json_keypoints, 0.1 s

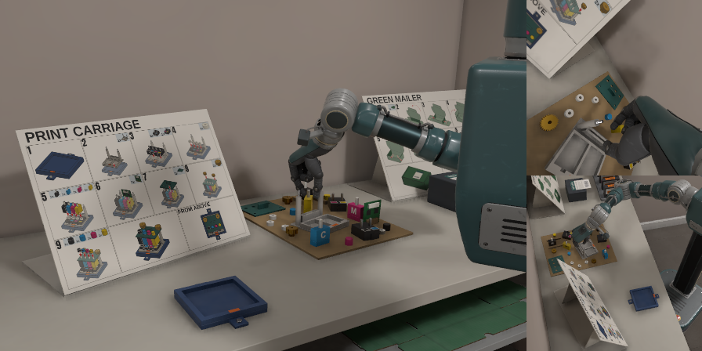R 481 -437 81, -12 -17 -98, 95 -31 -7, 10, tips 15 29 124, 15 65 125, 6 43 75, -10 40 66, -21 39 60. Base. Camera 53 692 445, 42 -87 -26, -90 -44 1
{"arm": {"points": [496.0, -417.0, 198.6, 466.6, -432.7, 82.3, 495.5, -442.3, 80.3], "thumb": [15.1, 28.7, 124.4], "index": [15.2, 64.8, 125.3], "middle": [6.3, 43.4, 74.8], "ring": [-9.9, 40.0, 66.3], "little": [-20.8, 38.8, 59.7]}, "base": [0.0, 0.0, 0.000]}

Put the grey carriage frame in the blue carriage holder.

{"arm": {"points": [499.2, -414.2, 186.0, 467.5, -432.6, 70.7, 496.8, -442.6, 68.5], "thumb": [15.2, 28.4, 124.5], "index": [15.0, 65.4, 125.4], "middle": [6.2, 42.8, 74.5], "ring": [-10.0, 39.5, 66.0], "little": [-20.4, 38.8, 59.8]}, "base": [-0.1, -0.1, 0.000]}
